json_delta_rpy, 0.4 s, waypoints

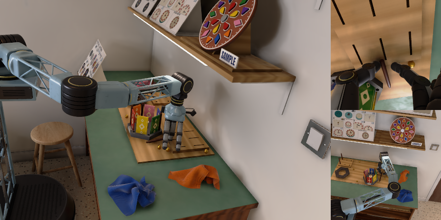R 769 -236 52, -7 1 -100, -24 -97 0, 23, tips 0 -25 176, 30 125 157, 0 22 178, -30 122 159. Base. Camera 356 -1284 748, 30 84 -45, 95 -28 12

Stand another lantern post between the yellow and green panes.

{"arm": {"position": {"x": 1.0, "y": -19.7, "z": -0.4}, "rotation": {"roll": -0.1, "pitch": 0.0, "yaw": 0.0}, "grip": 0.16, "thumb": {"thumb_x": 0.0, "thumb_y": -0.2, "thumb_z": 0.0}, "index": {"index_x": 0.0, "index_y": 0.4, "index_z": 0.2}, "middle": {"middle_x": 0.0, "middle_y": 0.7, "middle_z": 0.0}, "ring": {"ring_x": 0.0, "ring_y": 3.2, "ring_z": -3.2}}}
